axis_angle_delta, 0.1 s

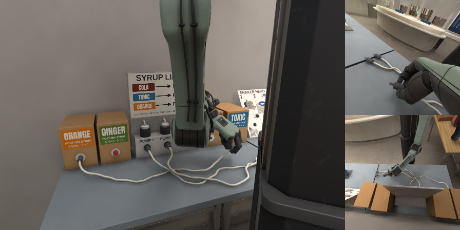R 33 -503 67, -10 -28 -96, -89 45 -4, 14, tips 19 40 148, 31 73 150, 8 72 148, -13 52 67. Base. Camera -39 344 438, 37 -89 -26, -92 -38 -1

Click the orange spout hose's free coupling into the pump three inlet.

position: 2.1 0.6 0.6; rotation: 0.06 0.03 1.00 8.0; gripper: 0.0; thumb: 0.3 1.9 -0.6; index: -0.2 -1.2 -0.4; middle: 0.0 -0.8 -0.3; ring: 0.0 0.0 0.0
base: 0.0 0.0 0.0
